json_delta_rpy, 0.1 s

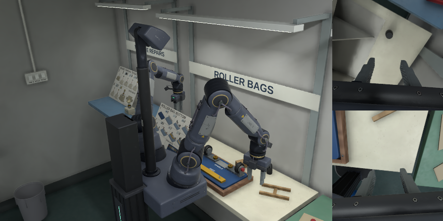R 294 -375 170, 0 0 -100, 20 -98 0, 50. L 494 467 196, -1 0 -100, 94 35 -1, 52. Base. Camera -690 -1156 1030, 51 77 -38, 82 -57 -6

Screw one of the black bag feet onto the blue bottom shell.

{"right": {"position": {"x": 0.3, "y": -13.7, "z": 3.6}, "rotation": {"roll": -0.3, "pitch": -0.1, "yaw": -3.5}}, "left": {"position": {"x": -2.1, "y": 4.7, "z": -13.8}, "rotation": {"roll": -0.3, "pitch": 0.0, "yaw": 7.6}}}
